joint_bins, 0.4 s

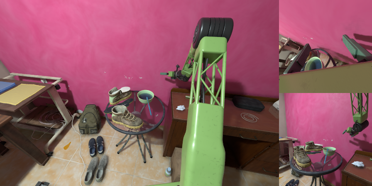R joints 20 43 101 114 47 54, 1020 -184 274, 83 41 -37, 31 -90 -30, 104. Torso joints 537. Base. Camera 27 186 793, 80 -8 -59, -10 -99 0

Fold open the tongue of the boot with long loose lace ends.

128 128 128 128 128 128 255 128 101 35 165
